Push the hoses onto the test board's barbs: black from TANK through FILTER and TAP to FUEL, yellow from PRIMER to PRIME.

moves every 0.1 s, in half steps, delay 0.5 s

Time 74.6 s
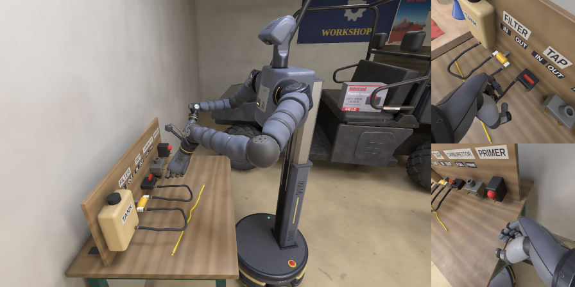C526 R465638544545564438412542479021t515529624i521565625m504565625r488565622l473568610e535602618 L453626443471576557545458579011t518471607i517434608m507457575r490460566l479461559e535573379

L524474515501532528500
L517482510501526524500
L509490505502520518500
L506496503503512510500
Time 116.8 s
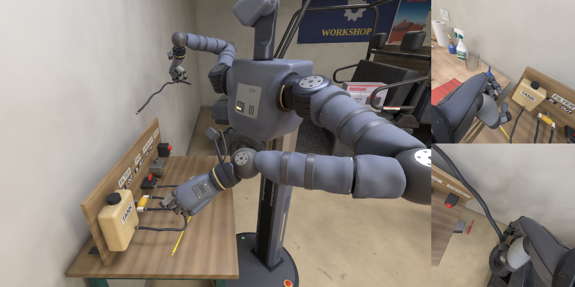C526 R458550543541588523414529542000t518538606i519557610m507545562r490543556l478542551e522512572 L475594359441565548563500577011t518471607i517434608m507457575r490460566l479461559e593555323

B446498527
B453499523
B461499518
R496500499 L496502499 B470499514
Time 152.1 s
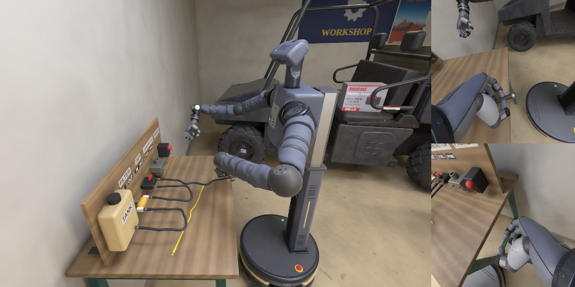C526 R465646564545564438412542479010t517529607i517565608m507544574r490540566l479539560e543614614 L517657465534593510536497407000t518464606i519445609m506456565r490459557l478459552e550594372

L461488539493444494500i506526479r500499500
L458488534493444493500
L455488530494444491500t503474481
L456490526494444491500i506526478
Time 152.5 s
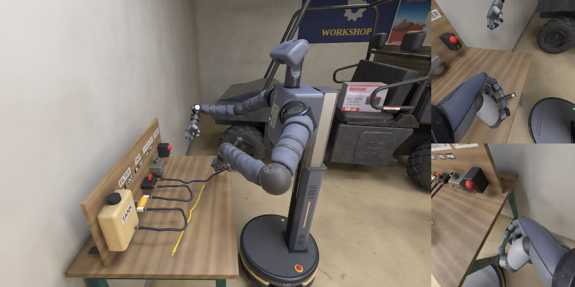C526 R465646564545564438412542479010t517529607i517565608m507544574r490540566l479539560e543614614 L512652478532592521570492429000t518464606i519445609m506455563r490458556l478458551e544595376

L453492521494444491500e455514550
L452494517496446489500e457508550
L451496512497446487500t503475483i506525480m500499499e461506549
L449498508497446485500t502479486i505522484r500499499l500500499
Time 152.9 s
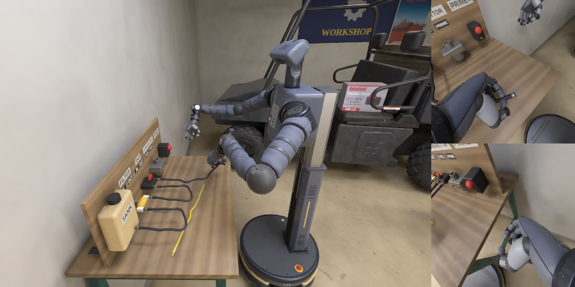C526 R465646564545564438412542479010t517529607i517565608m507544574r490540566l479539560e543614614 L503650486527592529592485464000t518464606i519445609m506455563r490457556l478458551e536600384

L448498504499446485500t502483490i504519488m500499498r500499498l500499499
L449498500501446486500t501487493i503515491
L448498494501448486500r500500499
L449500490503448486500m500500501r500500501l501501501
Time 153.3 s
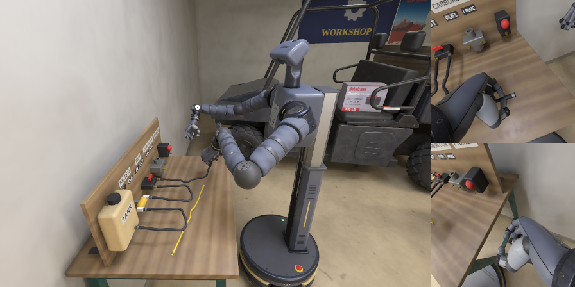C526 R465646564545564438412542479010t517529607i517565608m507544574r490540566l479539560e543614614 L492648491521591536597476505000t518464606i519445609m506455563r490457556l478458551e526604394

L447502487505448485500e485500525
L448502483507448485500
L447502479509448487500
L448504475511446488500t501484491i503516489r500501500
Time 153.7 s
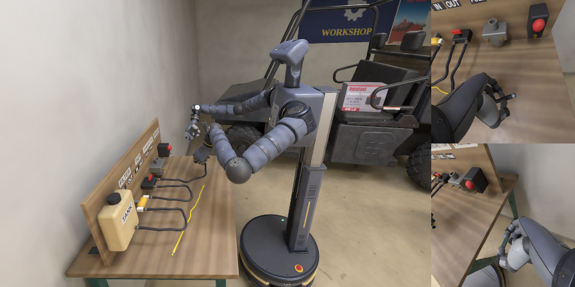C526 R465646564545564438412542479010t517529607i517565608m507544574r490540566l479539560e543614614 L481648492515589543584466542000t518464607i519445609m506454561r490456554l478457550e520606404

L449506471513448488500t501486492i503515490
L449506467515448489500t501485491i503516489
L450504463514448491500t502482489i504518487
L452504464514452493500t502479487i504521485e500500502
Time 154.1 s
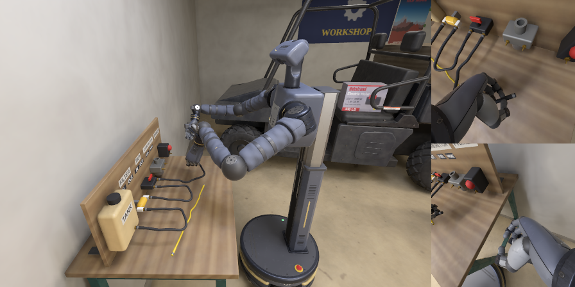C526 R465646564545564438412542479010t517529607i517565608m507544574r490540566l479539560e543614614 L469648489506586551557455569000t518465607i519445609m506454562r490456556l478458551e517606410

L455504468513460495500t503477485i505523483e500498502
L460502476511468496500i505522483e497498504
L468502485506480499500
L477500493502492500500
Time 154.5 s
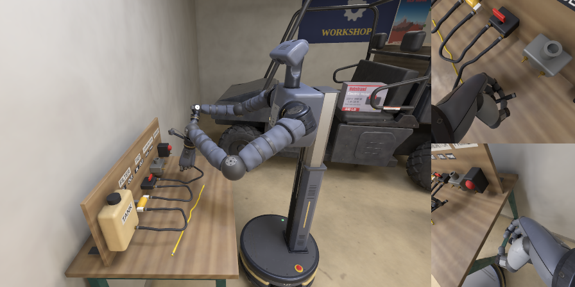C526 R465646564545564438412542479010t517529607i517565608m507544574r490540566l479539560e543614614 L457649483491580559522444580000t518465607i519445609m506454562r490457556l478458551e516608413

L484498497500498500500t502481489i504519487m500500499r499499499l500499499
L490498498t501486492i503515490
hold
Lm500500501
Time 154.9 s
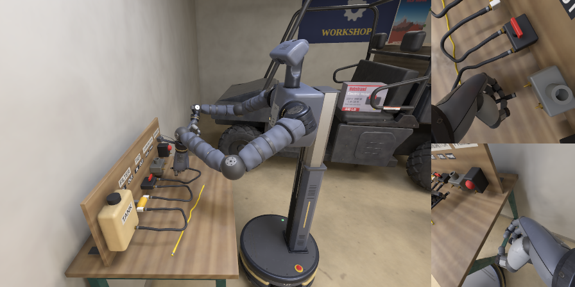C526 R465646564545564438412542479010t517529607i517565608m507544574r490540566l479539560e543614614 L447649477478576561497436577000t518464607i519445609m506454562r490457556l478458551e516608414

Ll500501501
Lr500500501
hold
L498502498501498506500m500501500
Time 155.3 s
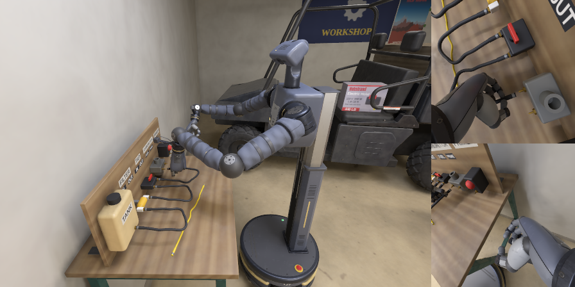C526 R465646564545564438412542479010t517529607i517565608m507544574r490540566l479539560e543614614 L444649477476576561495436577000t518465607i519445609m506454561r489456555l478457550e515608416

L496504497502494513500l501500500
L496504497501494515500
L496502497502494513500
L496502497500496508500
L494500499
L492500500
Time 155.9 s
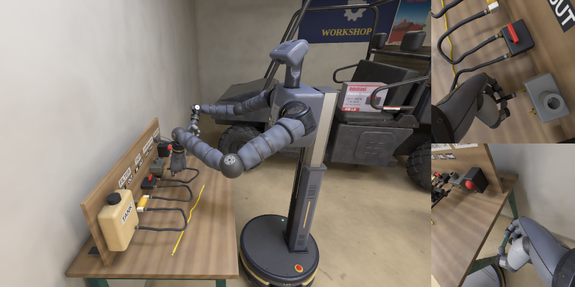C526 R465646564545564438412542479010t517529607i517565608m507544574r490540566l479539560e543614614 L444649477475575561496436577000t518465607i519445609m506454562r490456556l477458551e515608415

L492498500
L492498500
L490498500
L488500500
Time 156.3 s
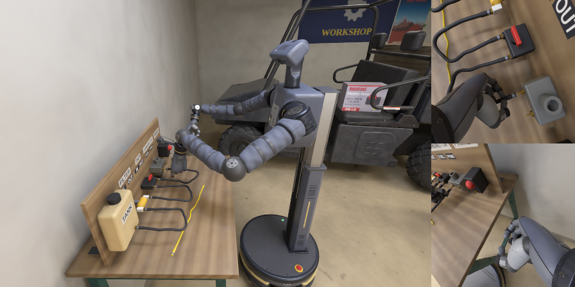C526 R465646564545564438412542479010t517529607i517565608m507544574r490540566l479539560e543614614 L443650476465572560499435576000t518465607i519445609m506455562r490456556l478458551e517610413

L484500499t502483490i504517488
L480500500t502480488i504519486
L478500500t502478486i505521484
L472498498t503476484i506523482
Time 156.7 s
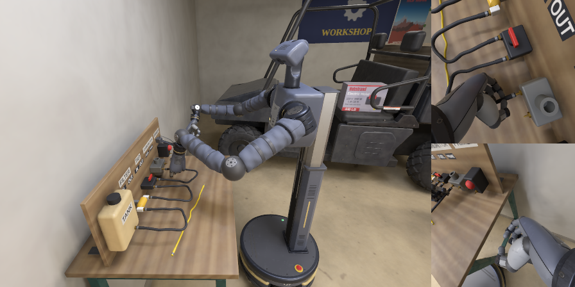C526 R465646564545564438412542479010t517529607i517565608m507544574r490540566l479539560e543614614 L441650476465572560499436577000t518465607i519445609m506455562r490456556l478458551e516609414

L467498500t503474481i506525479
L474502499t504473480i507526478
L476498499
hold
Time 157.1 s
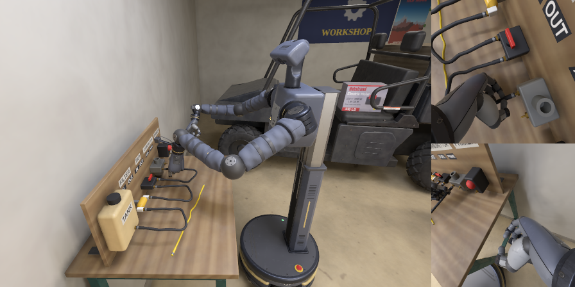C526 R466646564545564438412542479010t517529607i517565608m507544574r490540566l479539560e543614614 L439650477466572560499436577000t518465606i519445609m506455562r490456556l478458551e515609416

hold
L484500497
L493500496
L498500498
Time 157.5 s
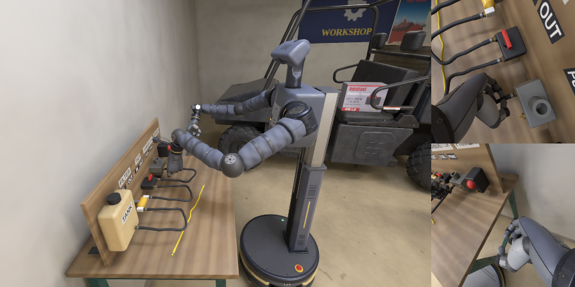C526 R466645564545565438412542479010t517529607i517565608m507544574r490540566l479539560e543614614 L438650477466572560499436577000t518464606i519445608m506455562r490456556l478458551e515609418

L500500498
L500500498
Lt503474482
Lt502481488i504519486m500500503r500501502l500501501
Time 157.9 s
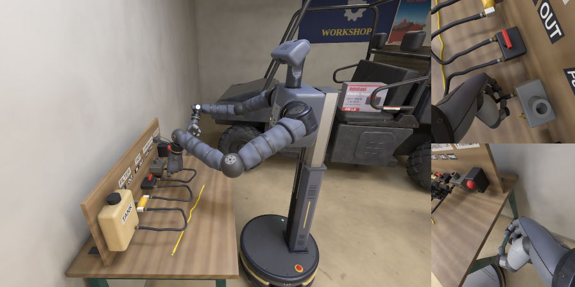C526 R466645564545564438412542479010t517529607i517565608m507544574r490540566l479539560e543614614 L438650477465572560499436577000t518463606i519444608m506455562r490456556l478458551e515609417

Lt500495496i501504495m500501506r500502506l501502505
Lt499506500i499492499m500503509l501503506
Lt499508501i498490499m500501506l501502507
Lt499509502i498489500r500500502
Lt500505501i499495500m500500502r500500502
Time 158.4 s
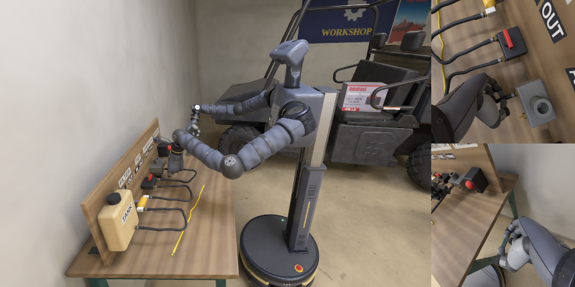C526 R465646564545564438412542479010t517529607i517565608m507544574r490540566l479539560e543614614 L438650477465572560499436576000t518463606i519444608m506455562r490456556l478458551e515609416

Lt500501500i500499500m500499504r500500502
Li500502500r500500502
L500500502m500499502
L498500500r500501501
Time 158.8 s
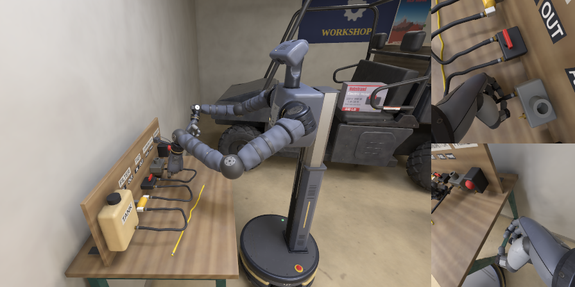C526 R465646564545564438412542479010t517529607i517565608m507544574r490540566l479539560e543614614 L438650477465572560499436577004t517468606i518439607m506458570r490458562l479461557e515609416

L498500500t500499500r500501501
hold
Lr500501501
hold
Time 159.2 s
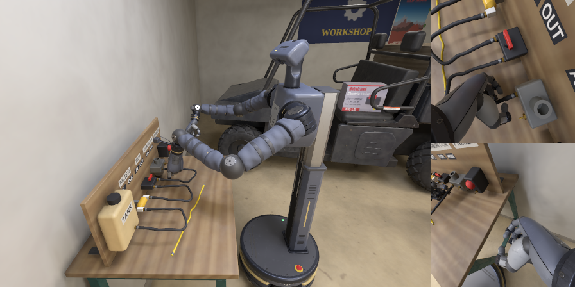C526 R465646564545564438412542479010t517529607i517565608m507544574r490540566l479539560e543614614 L438650476465572560499436576012t517472607i517434608m506457574r490458564l479461559e515609416

hold
L503494496
L508488491
L517478485498504500500
L526470481496508499500e508484469
L542462476492516500500e513480458
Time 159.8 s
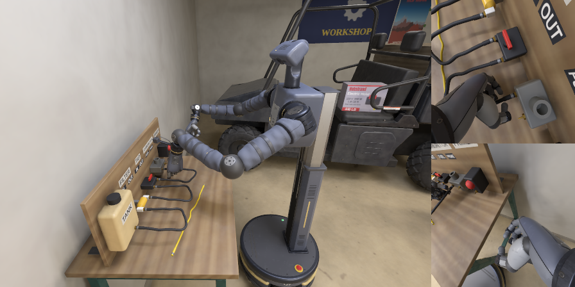C526 R465646564545564438412542479010t517529607i517565608m507544574r490540566l479539560e543614614 L438650476465572560499436576010t517471607i517435608m506456574r490460566l479461559e515609416

L558460475487526502500e516480452
L571466474483536503500
L577474475479544502500
L578486477477548503500
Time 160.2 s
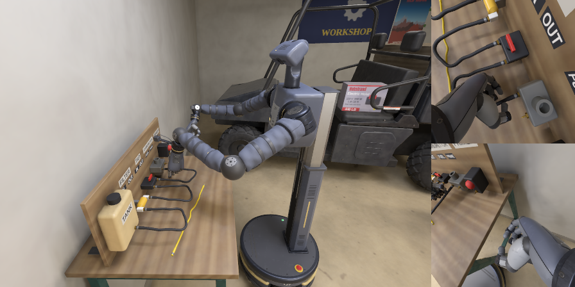C526 R465646564545564438412542479010t517529607i517565608m507544574r490540566l479539560e543614614 L441646474467573560500436577010t517471607i517435608m506456574r490460566l479461559e516608414

L576494477476548507500
L570506475478548510500
L566514477480548510500
L560524477479548512500e542488451
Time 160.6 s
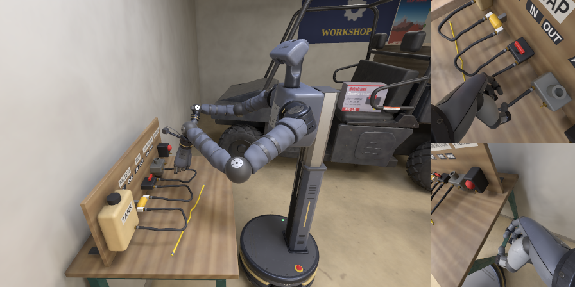C526 R465646564545564438412542479010t517529607i517565608m507544574r490540566l479539560e543614614 L454639469478578558519445581010t517471607i517435608m506456574r490460566l479461559e520604404

L555532479481548514500
L549536479484548517500
L543540480486546518500
L534546482486546520500
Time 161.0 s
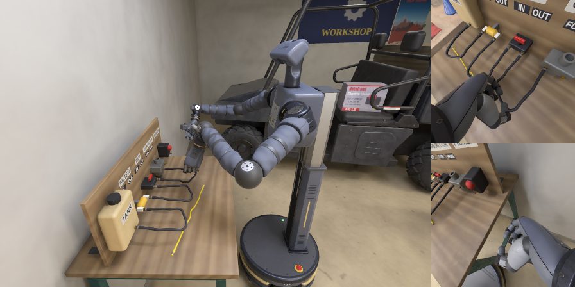C526 R465646564545564438412542479010t517529607i517565608m507544574r490540566l479539560e543614614 L471639463492587549551461577010t517471607i517435608m506456574r490460566l479461559e527602393

L526548485488546520500
L518544489490542518500
L514536491493534515500
L509526494496524511500
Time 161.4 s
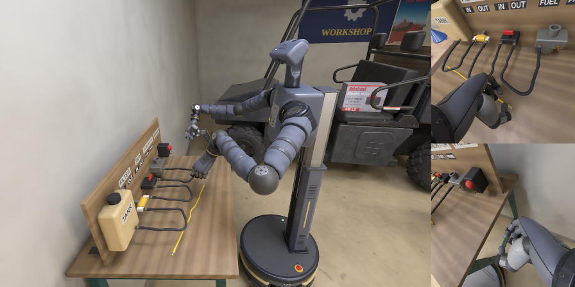C526 R465646564545564438412542479010t517529607i517565608m507544574r490540566l479539560e543614614 L482646458497592538579479558010t517471607i517435608m506456574r490460566l479461559e537600382

L505516497498514508500
L500508498499506504500
L500504500500502500500
hold
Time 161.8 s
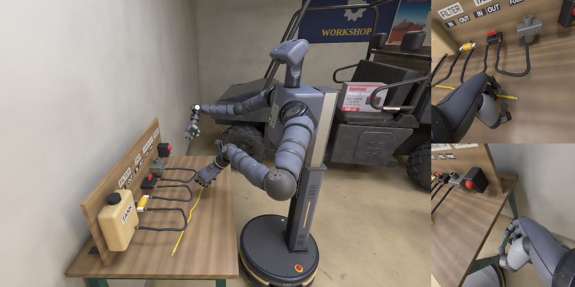C526 R465646564545564438412542479010t517529607i517565608m507544574r490540566l479539560e543614614 L488656455495595531595495530010t517471607i517435608m506456574r490460566l479461559e548600375

hold
L496502499
L490508500
L484514501500502500500
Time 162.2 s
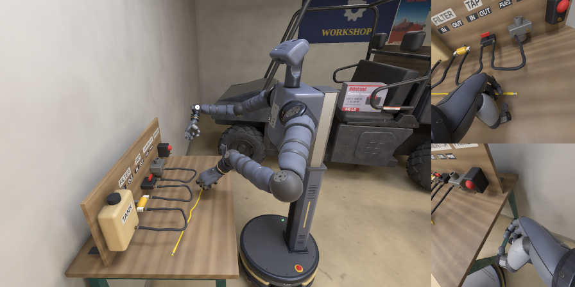C526 R465646564545564438412542479010t517529607i517565608m507544574r490540566l479539560e543614614 L488659454494595530598500520010t517471607i517435608m506456574r490460566l479461559e552600373

L480518500500504500500
L480520500
L483520503e486504507
L487518503
L491514502t500496500i500504500
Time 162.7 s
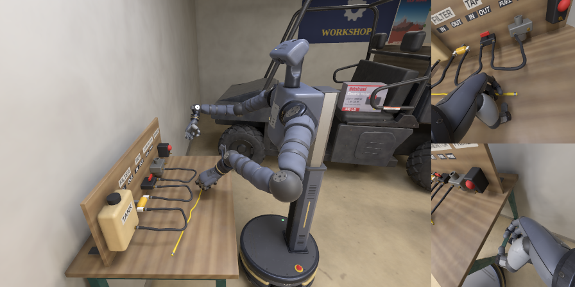C526 R465646564545564438412542479010t517529607i517565608m507544574r490540566l479539560e543614614 L487660454494595530598500521010t517471607i517435608m506456574r490460566l479461559e552600374

L498510502i500505500
L500506500t500496500
L498506500i501505500
Lt500498500i501505500
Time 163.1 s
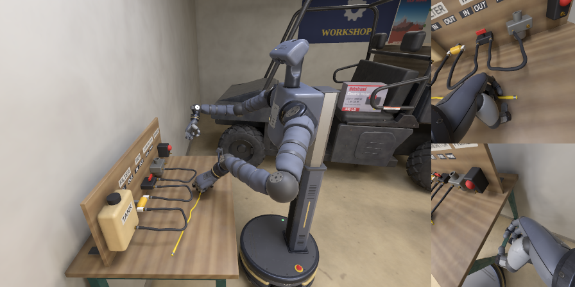C526 R465646564545564438412542479010t517529607i517565608m507544574r490540566l479539560e543614614 L483664454495595530598500519010t517471607i517435608m506456574r490460566l479461559e549602375

L498506500t500498500i501505500
Lt499497500i500505500
Li500504500
Lt499500500i500504500
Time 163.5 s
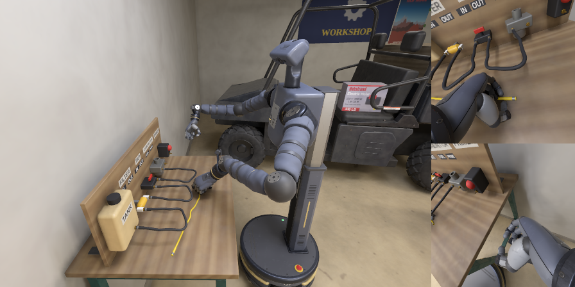C526 R466646564545564438412542479010t517529607i517565608m507544574r490540566l479539560e543614614 L482666455494595530598500519005t518468606i518439608m506456574r490460566l479461559e548602376

Lt500502501i501505500
hold
Li501504499
Li501505499
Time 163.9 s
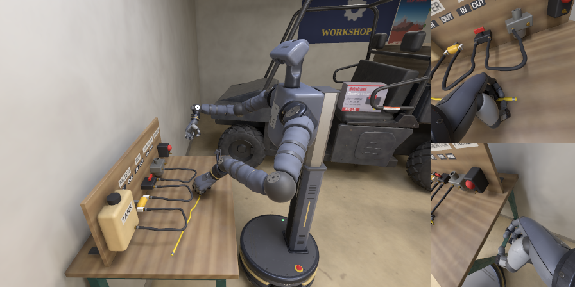C526 R465646564545564438412542479010t517529607i517565608m507544574r490540566l479539560e543614614 L482666455494595530598500519001t518466606i519444608m506456574r490460566l479461559e548602376

Lt500494498i501505497m500500499
Lt501484492i502514490m500500497r500499498l500499498
Lt503475484i505521481r500500497l501500497
Lt503473481i505523478m500500497l501499497
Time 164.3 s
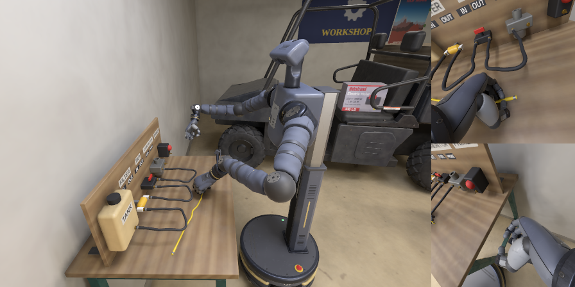C526 R465646564545564438412542479010t517529607i517565608m507544574r490540566l479539560e543614614 L482666455494595530598500519000t518466606i519448608m506456574r490460566l479461559e548602376

L504502499m500500497r500500497l501499497
L507496497t503474482i506524479m500500497r500500497
L511484496m500500497l500500498
L515468495502500500500t503475483i506523480m500500497r500500497l500500498
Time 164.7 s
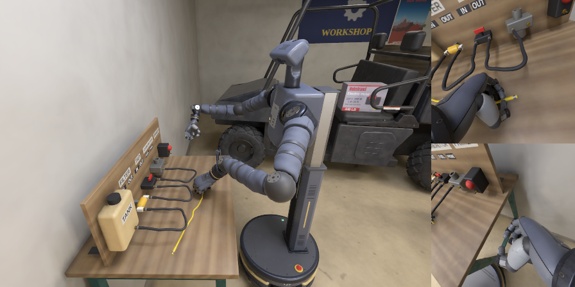C526 R465646564545564438412542479010t517529607i517565608m507544574r490540566l479539560e543614614 L482666455494595530598500519000t518465606i520449608m506456573r490460566l478461559e548602376

L519446498504500501500t502479486i505520483m500500497l500500498
L518424502506500499500t502483490i504517487m500500497r500499497l500499498
L513402509509500498500t501486492i503514490m500500497r500499497l500499498
L505382515515500499500t501485492i503515489m500500497l500499498
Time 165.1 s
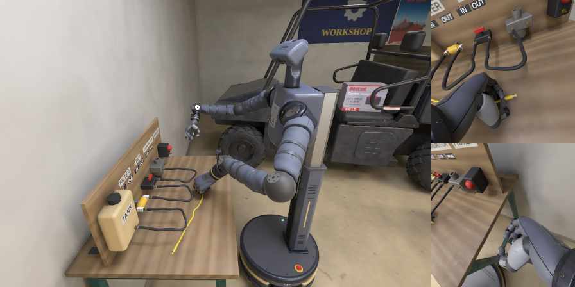C526 R465646564545564438412542479010t517529607i517565608m507544574r490540566l479539560e543614614 L482666455495595530598500519000t518464606i519449608m506456569r490460562l479460555e549602376

L500372520519502498500m500499498r500499498e500452488
L498368522523502497500t502482489i504518486l500499499e498450491
L495366525525502497500t502479487i504520484m500499499r500498499
L494366527527500497500t502482489i504518486
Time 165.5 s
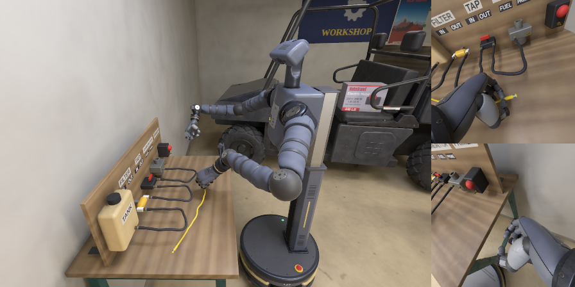C526 R465646564545564438412542479010t517529607i517565608m507544574r490540566l479539560e543614614 L486655454494594532598499519000t518464606i519449608m507456566r490460559l479460553e552597373

L493368533527500495500t501485491i503515489
L492372539527502495500t501486492i503514490
L490380549526500493500
L490390559525494489500t502483490i504516487e433472537
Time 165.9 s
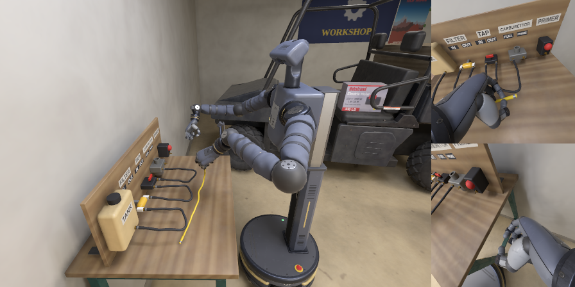C526 R465646564545564438412542479010t517529607i517565608m507544574r490540566l479539560e543614614 L486628459496589545598496518000t518464606i519449609m507455563r490458556l478459551e552588370

L488406571524488482500t502481488i504519485
L488424579521480476500t503478486i505521483
L490446582521474468500t503476483i506522480
L490464580524470462500t503474481i506524478
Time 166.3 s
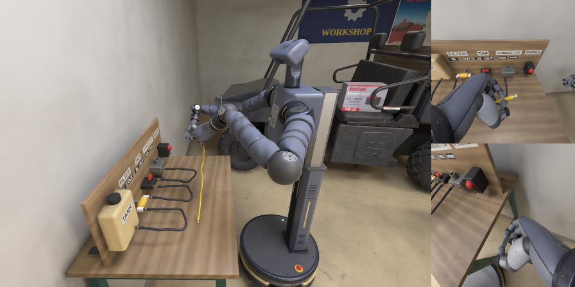C526 R465646564545564438412542479010t517529607i517565608m507544574r490540566l479539560e543614614 L485599466498579562598490516000t518464606i519449609m507455562r490457556l478458550e547582372

L492480572526466460500t504473480i507525477
L495490566530466461500
L496500560535466466500
L496508558539464469500t503475482i506524479
